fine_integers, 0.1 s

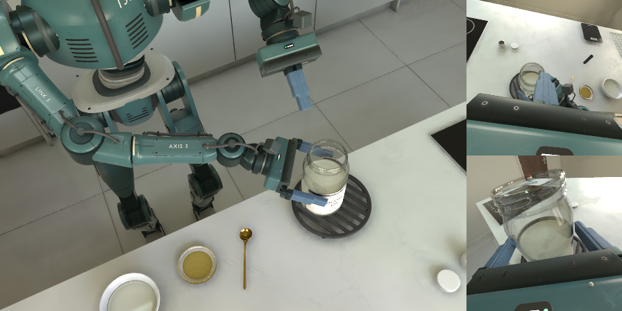R 574 299 111, 60 76 -25, 79 -61 0, 110. L 511 279 292, 81 -8 -58, -10 -99 -1, 0. Camera 991 -32 920, -56 18 -81, 42 90 -8
57439,29931,11124,-19134,-9327,-14839,11000,51050,27879,29226,27565,-1509,14235,0

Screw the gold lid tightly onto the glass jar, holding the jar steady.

57147,29555,11077,-19160,-9389,-14856,11000,51051,27874,29239,27566,-1511,14237,36
